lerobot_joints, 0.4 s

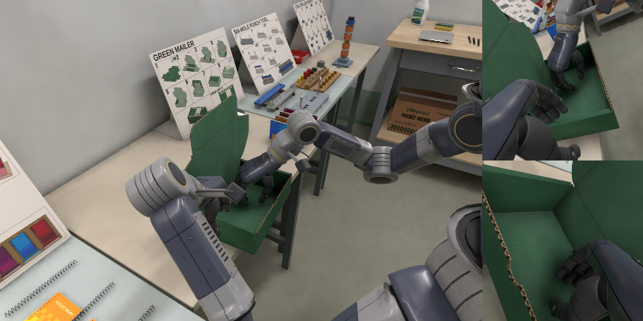R joints 26 42 -55 99 37 -81 1, 505 -43 817, 1 0 -100, 76 65 1, 26, tips 14 28 123, 21 68 125, 4 69 125, -13 70 121, -28 72 109. L joints 34 55 -37 85 79 -103 -35, 487 138 917, -12 -15 -98, -33 94 -10, 46, tips 15 -16 124, 21 -78 126, 4 -78 125, -12 -78 122, -27 -79 109. Torso joints 475. Base. Camera 211 514 1402, 42 -69 -59, -86 -52 0
{"right_j1.pos": 26.3, "right_j2.pos": 41.6, "right_j3.pos": -55.3, "right_j4.pos": 98.7, "right_j5.pos": 37.2, "right_j6.pos": -81.3, "right_j7.pos": 1.4, "right_grip.pos": 27, "right_thumb_x.pos": 14.4, "right_thumb_y.pos": 27.5, "right_thumb_z.pos": 122.9, "right_index_x.pos": 20.8, "right_index_y.pos": 68.2, "right_index_z.pos": 124.7, "right_middle_x.pos": 3.7, "right_middle_y.pos": 68.5, "right_middle_z.pos": 124.8, "right_ring_x.pos": -12.8, "right_ring_y.pos": 69.6, "right_ring_z.pos": 121.3, "right_little_x.pos": -27.7, "right_little_y.pos": 72.0, "right_little_z.pos": 109.2, "left_j1.pos": 33.5, "left_j2.pos": 55.3, "left_j3.pos": -36.6, "left_j4.pos": 85.3, "left_j5.pos": 79.0, "left_j6.pos": -103.0, "left_j7.pos": -34.6, "left_grip.pos": 48, "left_thumb_x.pos": 15.1, "left_thumb_y.pos": -16.5, "left_thumb_z.pos": 124.4, "left_index_x.pos": 20.9, "left_index_y.pos": -78.0, "left_index_z.pos": 125.6, "left_middle_x.pos": 4.1, "left_middle_y.pos": -77.8, "left_middle_z.pos": 125.4, "left_ring_x.pos": -12.2, "left_ring_y.pos": -77.7, "left_ring_z.pos": 121.8, "left_little_x.pos": -27.4, "left_little_y.pos": -79.3, "left_little_z.pos": 109.0, "t1.pos": 474.6, "forward.pos": 0.0, "left.pos": 0.0, "turn_left.pos": 0.0}

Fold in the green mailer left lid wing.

{"right_j1.pos": 26.5, "right_j2.pos": 40.7, "right_j3.pos": -56.0, "right_j4.pos": 98.0, "right_j5.pos": 36.7, "right_j6.pos": -80.8, "right_j7.pos": 0.9, "right_grip.pos": 24, "right_thumb_x.pos": 15.4, "right_thumb_y.pos": 28.7, "right_thumb_z.pos": 123.0, "right_index_x.pos": 20.8, "right_index_y.pos": 66.1, "right_index_z.pos": 124.7, "right_middle_x.pos": 3.7, "right_middle_y.pos": 68.6, "right_middle_z.pos": 125.0, "right_ring_x.pos": -12.8, "right_ring_y.pos": 69.6, "right_ring_z.pos": 121.3, "right_little_x.pos": -27.8, "right_little_y.pos": 72.1, "right_little_z.pos": 109.2, "left_j1.pos": 37.0, "left_j2.pos": 51.5, "left_j3.pos": -31.8, "left_j4.pos": 86.4, "left_j5.pos": 81.4, "left_j6.pos": -101.4, "left_j7.pos": -23.7, "left_grip.pos": 48, "left_thumb_x.pos": 15.2, "left_thumb_y.pos": -16.6, "left_thumb_z.pos": 124.4, "left_index_x.pos": 20.9, "left_index_y.pos": -77.3, "left_index_z.pos": 125.3, "left_middle_x.pos": 4.1, "left_middle_y.pos": -77.3, "left_middle_z.pos": 125.3, "left_ring_x.pos": -12.1, "left_ring_y.pos": -77.7, "left_ring_z.pos": 121.8, "left_little_x.pos": -27.4, "left_little_y.pos": -79.8, "left_little_z.pos": 109.0, "t1.pos": 474.1, "forward.pos": 0.0, "left.pos": 0.0, "turn_left.pos": 0.0}
